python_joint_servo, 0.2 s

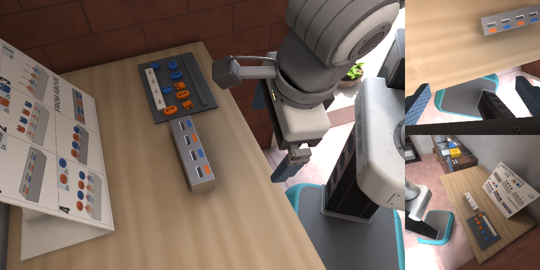R joints 54 -2 128 -16 51 22, 234 -320 286, -13 -18 -97, -90 -39 20, 110. Torso joints 501. Base. Camera 542 -318 664, -60 -20 -78, -26 97 -5
arm.servo_j([0.939, -0.031, 2.236, -0.284, 0.885, 0.389])
arm.gripper.move(0.110)
torso.move(0.501)
base.move(0.000, 0.000, 0.000)

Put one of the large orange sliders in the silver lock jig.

arm.servo_j([1.029, 0.011, 2.299, -0.421, 0.767, 0.780])
